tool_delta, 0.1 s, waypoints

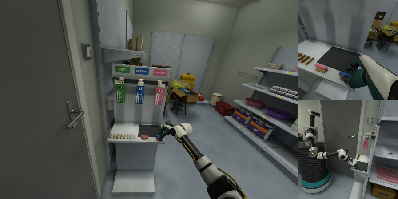R 136 565 613, -50 87 -1, -5 -2 100, 4, tips 15 37 124, 24 56 126, 6 57 125, -9 40 58, -21 40 53. Base. Head -35 16. Camera 602, 4 41 91, 100 -9 0

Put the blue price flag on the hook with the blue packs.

R527492469500501501496t501508497i499496499m500497499r500500500l500501499 B500501500 E501500
